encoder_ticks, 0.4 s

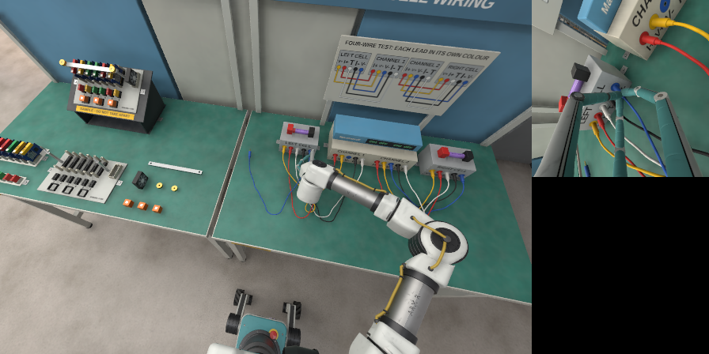R joints 111 32 -104 97 -142 63 84, 820 -73 50, 84 0 -54, -54 0 -84, 0, tips 0 -2 196, 7 3 199, -8 3 199. Torso joints 191. Base. Camera 231 8 890, 47 10 -88, 20 -98 0
3316,2408,866,3152,438,2765,3003,0,0,-2,196,7,3,199,-8,3,199,191,0,0,2048

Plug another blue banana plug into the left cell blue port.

3347,2413,877,3192,466,2802,3004,17,0,-15,200,12,7,200,-13,7,200,190,0,0,2048
